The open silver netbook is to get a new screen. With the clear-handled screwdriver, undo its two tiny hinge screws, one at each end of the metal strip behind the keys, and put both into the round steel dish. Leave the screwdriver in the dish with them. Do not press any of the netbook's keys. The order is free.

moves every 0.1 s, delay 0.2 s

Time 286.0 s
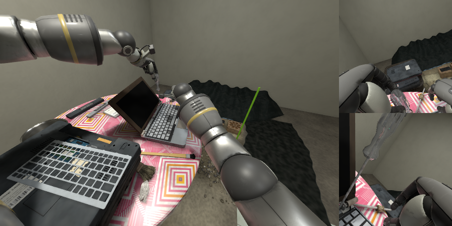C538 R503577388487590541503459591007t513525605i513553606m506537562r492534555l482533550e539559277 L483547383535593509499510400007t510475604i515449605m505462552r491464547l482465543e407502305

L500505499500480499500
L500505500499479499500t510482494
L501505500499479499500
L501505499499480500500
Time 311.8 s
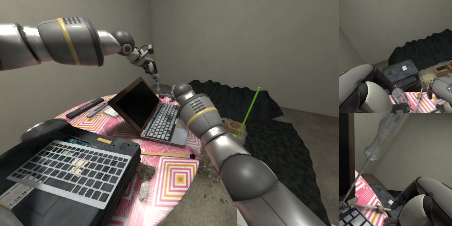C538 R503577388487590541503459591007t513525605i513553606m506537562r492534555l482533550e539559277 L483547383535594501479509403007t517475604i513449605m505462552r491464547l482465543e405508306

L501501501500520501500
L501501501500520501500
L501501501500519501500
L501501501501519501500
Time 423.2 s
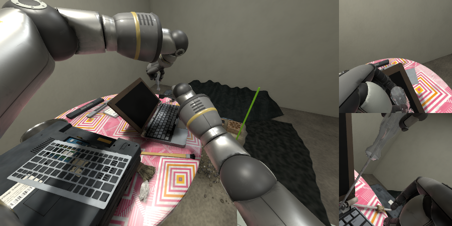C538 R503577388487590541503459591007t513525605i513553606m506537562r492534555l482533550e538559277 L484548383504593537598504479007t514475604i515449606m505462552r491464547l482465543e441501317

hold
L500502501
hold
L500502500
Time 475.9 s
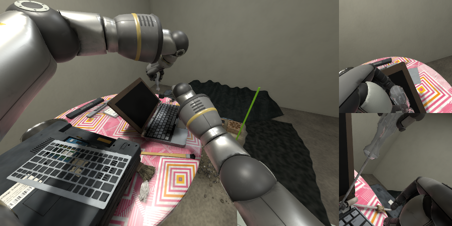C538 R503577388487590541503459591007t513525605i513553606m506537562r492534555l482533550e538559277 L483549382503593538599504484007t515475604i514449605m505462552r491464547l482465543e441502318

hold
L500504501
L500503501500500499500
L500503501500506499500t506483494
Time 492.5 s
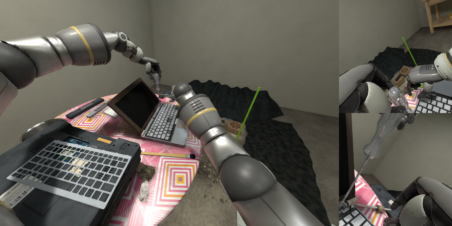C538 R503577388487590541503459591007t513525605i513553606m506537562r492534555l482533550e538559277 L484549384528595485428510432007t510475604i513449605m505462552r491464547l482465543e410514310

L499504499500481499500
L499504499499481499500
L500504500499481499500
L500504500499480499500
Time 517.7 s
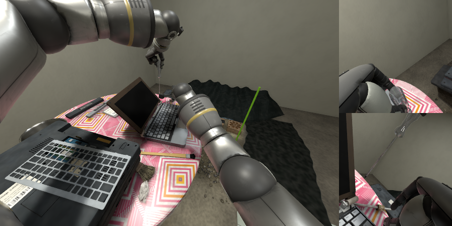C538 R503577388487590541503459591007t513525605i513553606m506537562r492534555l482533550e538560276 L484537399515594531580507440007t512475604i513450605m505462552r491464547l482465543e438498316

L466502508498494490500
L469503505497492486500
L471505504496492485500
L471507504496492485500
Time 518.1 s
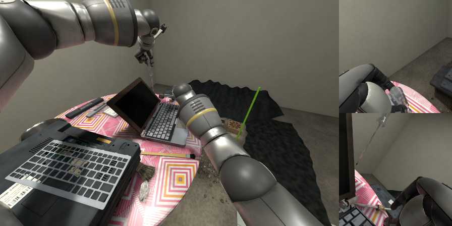C538 R503577388487590541503459591007t513525605i513553606m506537562r492534555l482533550e538560276 L470537403527592529584493446007t512475604i513450605m505462552r491464547l482465543e429501314

L472508503496492484500
L473509502496492484500
L473510501496492484500
L474512499496492485500
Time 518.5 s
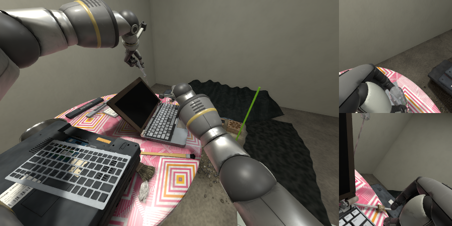C538 R503577388487590541503459591007t513525605i513553606m506537562r492534555l482533550e538560276 L458541404545585529585470457007t512475604i513450605m505462552r491464547l482465543e419505312

L475513498496491485500t503475490
L477515497496491485500
L478516495497493484500
L478518494497494484500
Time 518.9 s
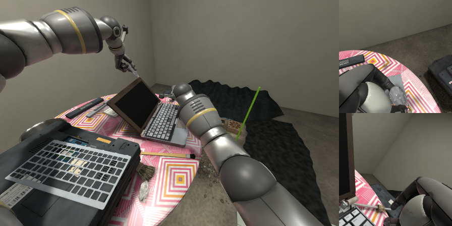C538 R503577388487590541503459591007t513525605i513553606m506537562r492534555l482533550e538560276 L447546404559574531580448471007t512475604i513450605m505462552r491464547l482465543e410510309

L477522491497497483500
L479525488498500482500
L482527485499502482500
L487528483499502483500
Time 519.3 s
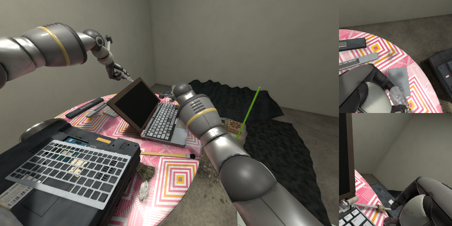C538 R503577388487590541503459591007t513525605i513553606m506537562r492534555l482533550e538560276 L438555400575558532565428477007t512475604i513449605m505462552r491464547l482465543e399517303

L496529484496502483500
L504530485493502484500
L509527487493502487500
L509521489494502490500
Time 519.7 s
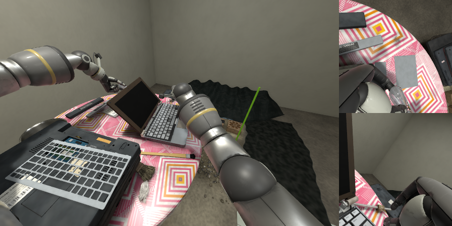C538 R503577388487590541503459591007t513525605i513553606m506537562r492534555l482533550e538560276 L437567392589538527544412480007t512475604i513449605m505462552r491464547l482465543e392524298

L506512494
L502504498499501498500
hold
hold
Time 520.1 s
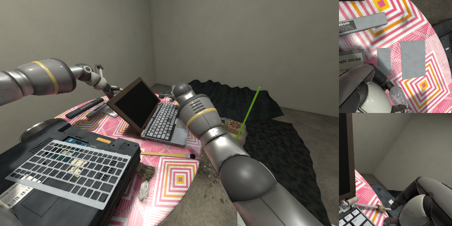C538 R503577388487590541503459591007t513525605i513553606m506537562r492534555l482533550e538560276 L439573389592530523534407484007t512475604i513449605m505462552r491464547l482465543e392526297

L506504499500499499500e500505500
L512507498500498498500
L511507498500499498500
L509504499
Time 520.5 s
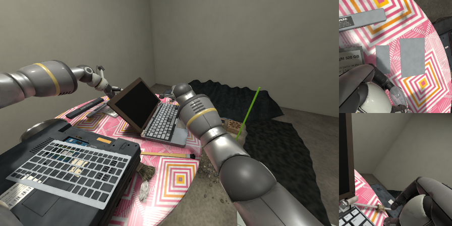C538 R503578388487590541503459591007t513525605i513553606m506537562r492534555l482533550e538560276 L442575389593529525533407484007t512475604i513449605m505462552r491464547l482465543e392528298

L507503500t504476490
L505501500
L503501500
hold
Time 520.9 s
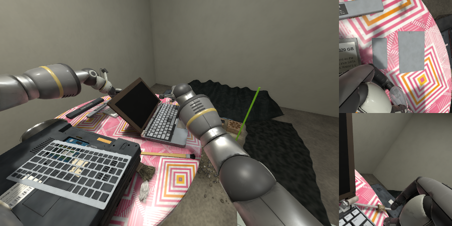C538 R503578388487590541503459591007t513525605i513553606m506537562r492534555l482533550e538560276 L445576389593528525532407484007t513475604i513449605m505462552r491464547l482465543e393529298

hold
hold
L501500498
L502501497
L501501498
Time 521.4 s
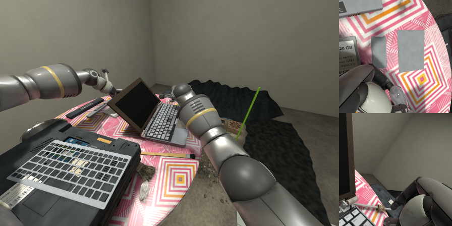C538 R503578388487590541503459591007t513525605i513553606m506537562r492534555l482533550e538560276 L446577389593528524532407484007t514475604i513449605m505462552r491464547l482465543e392529298

L500502499
hold
hold
hold
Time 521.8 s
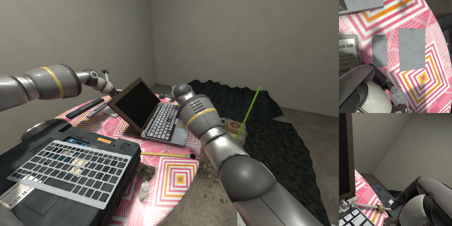C538 R503578388487590541503459591007t513525605i513553606m506537562r492534555l482533550e538560276 L446577388593528524532407484007t514475604i513449605m505462552r491464547l482465543e392529298

L501501500
L502501499
L503501499
L503500500
hold
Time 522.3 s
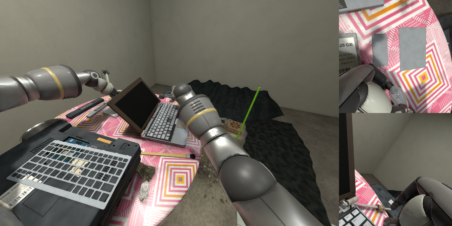C538 R503578388487590541503459591007t513525605i513553606m506537562r492534555l482533550e538560276 L447578388593528525532407484007t514475604i513449605m505462552r491464547l482465543e392529298

L501500501
L501500502
hold
L500499501
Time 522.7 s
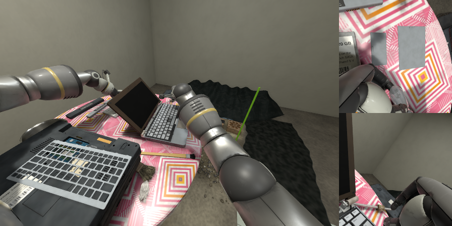C538 R503578388487590541503459591007t513525605i513553606m506537562r492534555l482533550e538560276 L448578388593528524532407484007t514475604i513449605m505462552r491464547l482465543e393529298

hold
hold
L500499500
Lt502476491
L500499500
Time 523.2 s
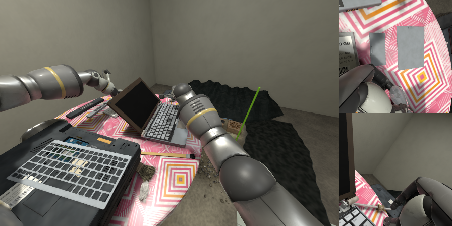C538 R503578388487590541503459591007t513525605i513553606m506537562r492534555l482533550e538560276 L448577389593528524532407484007t514475604i513449605m505462552r491464547l482465543e393529299

L499499500
L499498500
L500499500
hold
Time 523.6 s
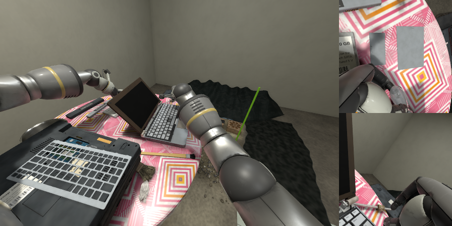C538 R503578388487590541503459591007t513525605i513553606m506537562r492534555l482533550e538560276 L447577389593528524532407484007t514475604i513449605m505462552r491464547l482465543e393529298

hold
L500500499
L499500498
L497500499
L497501501
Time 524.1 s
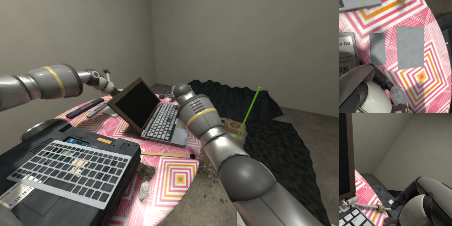C538 R503578388487590541503459591007t513525605i513553606m506537562r492534555l482533550e538560276 L447577388593528524532407484007t514475604i513449605m505462552r491464547l482465543e392529298

L498502501
L499503500
hold
hold
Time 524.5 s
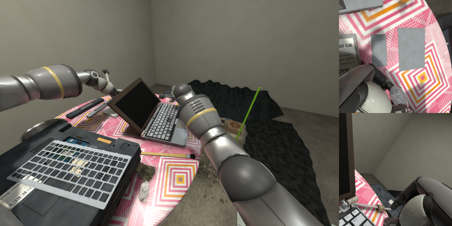C538 R503578388487590541503459591007t513525605i513553606m506537562r492534555l482533550e538560276 L446577388593528524532407484007t514475604i513449605m505462552r491464547l482465543e392529298

Lt501476490
hold
hold
L501500500
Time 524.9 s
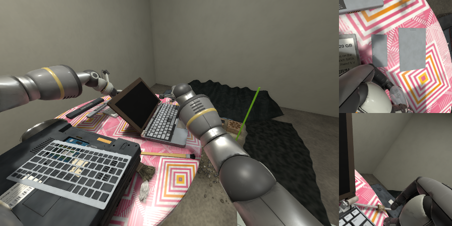C538 R503578388487590541503459591007t513525605i513553606m506537562r492534555l482533550e538560276 L446578388593528524532407484007t513475604i513449605m505462552r491464547l482465543e392529298

hold
L501500500
L501500500
L502500500
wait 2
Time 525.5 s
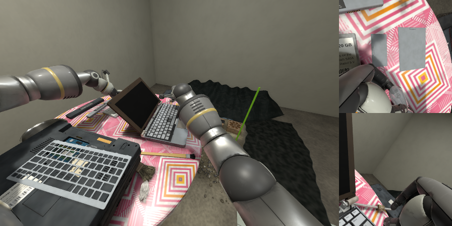C538 R503578388487590541503459591007t513525605i513553606m506537562r492534555l482533550e538560276 L447578388593528524532407484007t513475604i513449605m505462552r491464547l482465543e393529298

hold
L500499500
hold
L500499500
L500499500
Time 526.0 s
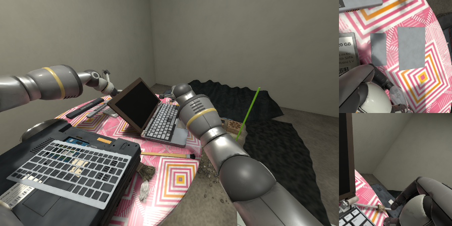C538 R503578388487590541503459591007t513525605i513553606m506537562r492534555l482533550e538560276 L447578388593528524532407484007t513475604i513449605m505462552r491464547l482465543e393529298

L500499500
L500499500
L500499500
hold
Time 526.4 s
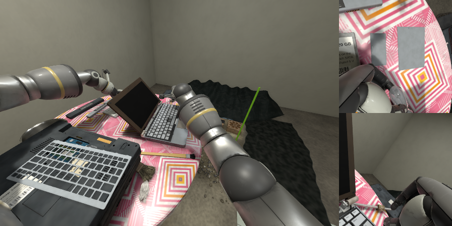C538 R503578388487590541503459591007t513525605i513553606m506537562r492534555l482533550e538560276 L447577388593528524532407484007t513475604i513449605m505462552r491464547l482465543e393529298

hold
L484493503501499500500
L469485507502499501500
L471477510505498507500
R500500500 L484471512508498513500
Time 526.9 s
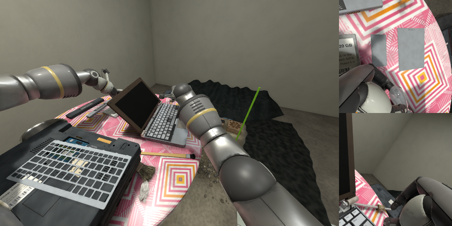C538 R503578388487590541503459591007t513525605i513553606m506537562r492534555l482533550e538560276 L442575389593528526533407484007t513475604i513449605m505462552r491464547l482465543e391528297

L493468514507498515500
L499469516505498516500
L508471517503498517500e518487516
L515473516502498517500
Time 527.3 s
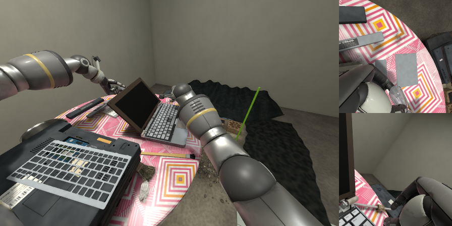C538 R503578388487590541503459591007t513525605i513553606m506537562r492534555l482533550e538560276 L435563395585542531550417476007t513475604i513449605m505462552r491464547l482465543e393522299

L519475514502499517500
L522476511502500517500
L522479508503503517500
L522483506504506516500
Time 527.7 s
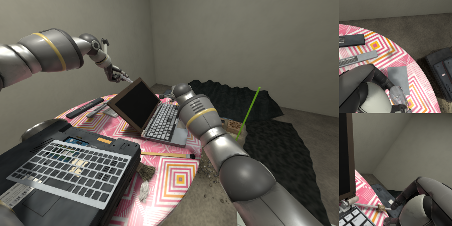C538 R503578388487590541503459591007t513525605i513553606m506537562r492534555l482533550e538560276 L441552402571562534570433475007t512475604i513449605m505462552r491464547l482465543e404515306

L522485504504508515500
L523486503503508515500
L524487502504508515500
L525489500504508515500
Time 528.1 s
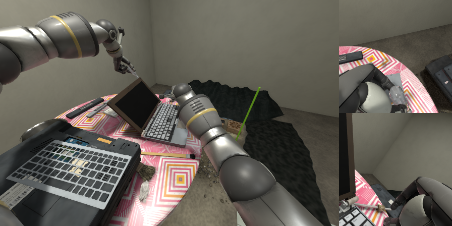C538 R503578388487590541503459591007t513525605i513553606m506537562r492534555l482533550e538560276 L451544404557576532581453465007t512475604i513449605m505462552r491464547l482465543e413509310

L526490499504508516500
L527491498504508516500
L528492497503508515500
L528493496503508515500e520494505
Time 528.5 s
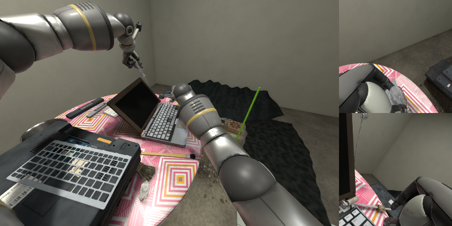C538 R503578388487590541503459591007t513525605i513553606m506537562r492534555l482533550e538560276 L461540404541586530585476452007t512475604i513449605m505462552r491464547l482465543e421504313

L528496495504508515500
L529498494504507514500
L533497492503507509500
L536499487501507505500
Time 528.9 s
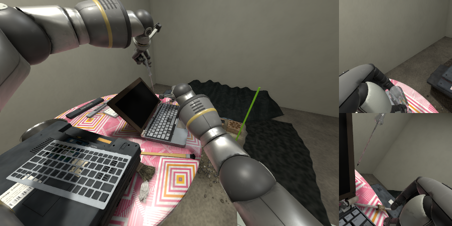C538 R503578388487590541503459591007t513525605i513553606m506537562r492534555l482533550e538560276 L473538403524592531581498441007t512475604i513449605m505462552r491464547l482465543e431501315

L525502477500507502500
L512504467500508500500
L499507465500508499500
L495512470500506500500
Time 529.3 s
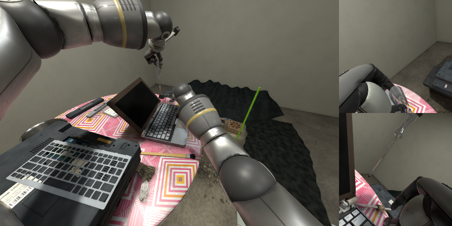C538 R503578388487590541503459591007t513525605i513553606m506537562r492534555l482533550e538560276 L486538394521593530574505433007t512475604i513449605m505462552r491464547l482465543e430499314

L495515482499503500500
L496516492499501500500
L498510498
L500503500
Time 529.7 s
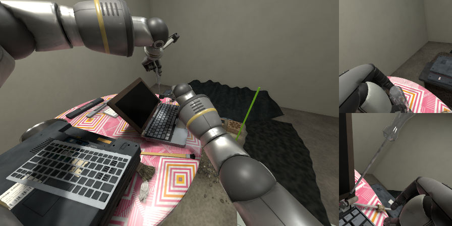C538 R503578388487590541503459591007t513525605i513553606m506537562r492534555l482533550e538560276 L484543384523593528569505428007t512475604i513449605m505462552r491464547l482465543e422500312

L500500500t504477491
hold
Lt503479492i504522490
L500501500t501482494i503519492
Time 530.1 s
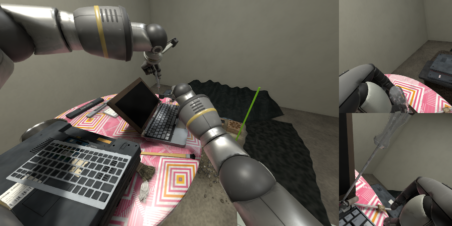C538 R503578388487590541503459591007t513525605i513553606m506537562r492534555l482533550e538560276 L484545383523593528569505427007t513475604i513449605m505462552r491464547l482465543e422501312

Lt501484495i503517493
L500502500t501486496i503515495
Lt501487496i503514495
Lt500487496i502513495
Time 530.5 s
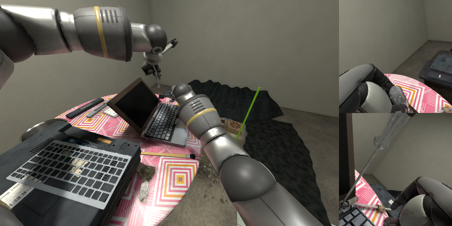C538 R503578388487590541503459591007t513525605i513553606m506537562r492534555l482533550e538560276 L484545383523593528569505427007t513476604i513449605m505462552r491464547l482465543e422501312

Lt500488497i501512496
hold
Lt501489497i502511496
hold
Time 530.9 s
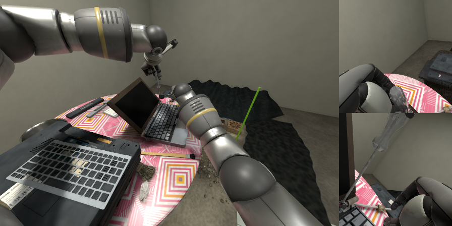C538 R503578388487590541503459591007t513525605i513553606m506537562r492534555l482533550e538560276 L484546383523593528569505427008t513476604i513449605m505462552r491464547l482465543e422501312

hold
hold
hold
hold
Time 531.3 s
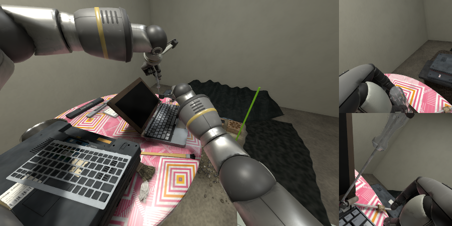C538 R503578388487590541503459591007t513525605i513553606m506537562r492534555l482533550e538560276 L484546383523593528569505427008t513476604i513449605m505462552r491464547l482465543e422501312

hold
Li501510497
hold
hold
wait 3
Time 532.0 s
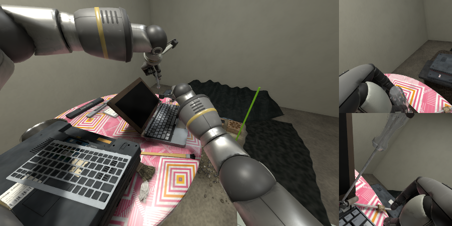C538 R503578388487590541503459591007t513525605i513553606m506537562r492534555l482533550e538560276 L484546383523593528569505427008t513476604i513448605m505462552r491464547l482465543e422501312

hold
L500502502
L501504504499500501500
L501505503
L501504501
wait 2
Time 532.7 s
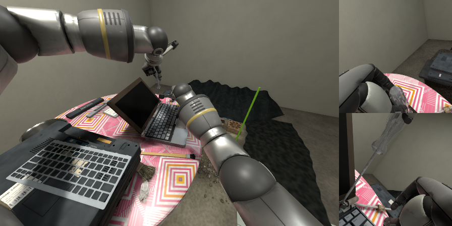C538 R503578388487590541503459591007t513525605i513553606m506537562r492534555l482533550e538560276 L484547384523594527569505427008t513476604i513448605m505462552r491464547l482465543e423501313

hold
L499501500
hold
L500502500
hold
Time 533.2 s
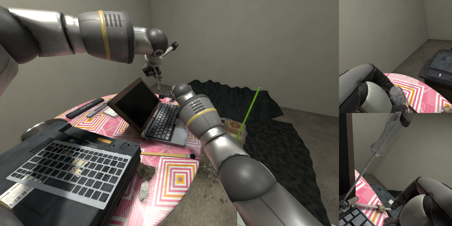C538 R503578388487590541503459591007t513525605i513553606m506537562r492534555l482533550e538560276 L484548385523593527569505427008t513476604i513448605m505462552r491464547l482465543e423501313

L500502500
hold
L500501500
hold
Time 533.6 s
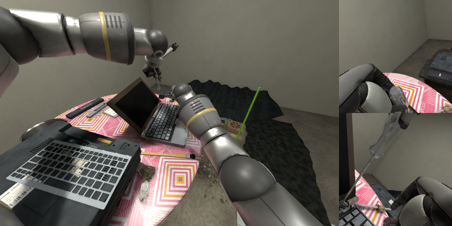C538 R503578388487590541503459591007t513525605i513553606m506537562r492534555l482533550e538560276 L484548385523593527569505427008t513476604i513448605m505462552r491464547l482465543e423502313

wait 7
R500502500 L500500500
L500499500
hold
L501500500
hold
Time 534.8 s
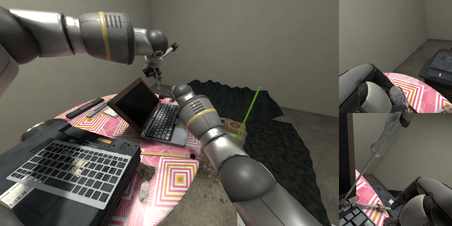C538 R503578388487590541503459591007t513525605i513553606m506537562r492534555l482533550e538560276 L484548384523594527569505427008t513476604i513448605m505462552r491464547l482465543e423502313

hold
hold
L500501500
L500502500
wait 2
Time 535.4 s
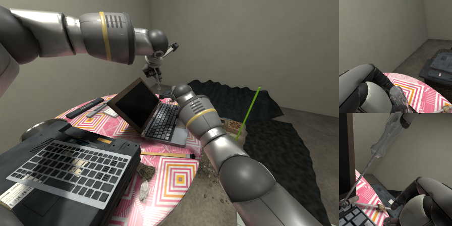C538 R503578388487590541503459591007t513525605i513553606m506537562r492534555l482533550e538560276 L485549385523593527569505427008t513476604i513448605m505462552r491464547l482465543e423502313

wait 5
L500501500
hold
hold
L498501498501500500500t501485495i503516494
L496501495503500500500t501483494i503518493
L495501494503500499500t501482494i503519493
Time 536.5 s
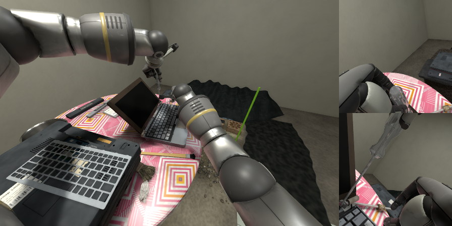C538 R503578388487590541503459591007t513525605i513553606m506537562r492534555l482533550e538560276 L484549384523593528569505427008t513475604i513449605m505462552r491464547l482465543e423502313

hold
hold
hold
hold
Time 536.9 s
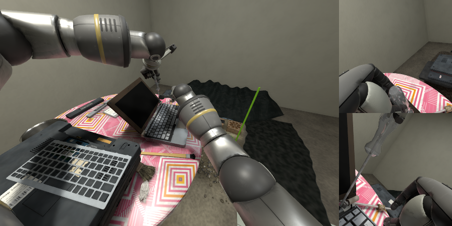C538 R503578388487590541503459591007t513525605i513553606m506537562r492534555l482533550e538560276 L483549383523592531569507428007t513475604i513449606m505462552r491464547l482465543e420502312

L501502500
L501503500500502500500
L500503501500509501500
L499503501500515501500
L499503501500518501500
L500504502500520501500
